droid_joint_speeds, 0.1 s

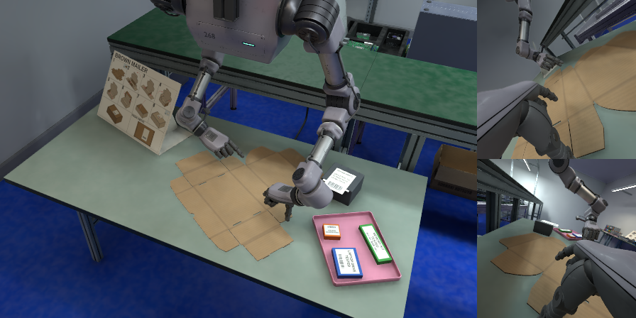R joints -52 -4 106 57 -73 -98, -51 -70 49, -27 34 -90, 30 92 26, 71, tips 15 -12 123, 26 104 124, 5 43 74, -11 40 66, -27 38 59. L joints -31 14 104 63 -87 -117, 125 194 48, 2 -26 -96, 32 91 -24, 71, tips 15 12 123, 26 -104 124, 5 -43 74, -11 -40 67, -27 -38 59. Torso joints 657. Base. Camera 1083 508 1112, -69 -33 -65, -44 90 1

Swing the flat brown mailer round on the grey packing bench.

[0.18, 0.02, -0.30, 0.05, 0.08, -0.10, 0.26, 0.000, 0.000, 0.000, 0.000, 0.000, 0.000, 0.000, 0.000, 0.000, 0.000, 0.000, 0.000, 0.000, 0.000, 0.000, 0.14, -0.09, -0.31, -0.07, 0.04, -0.18, 0.26, 0.000, 0.000, 0.000, 0.000, 0.000, 0.000, 0.000, 0.000, 0.000, 0.000, 0.000, 0.000, 0.000, 0.000, 0.000, 0.001, 0.000, 0.000, 0.00]
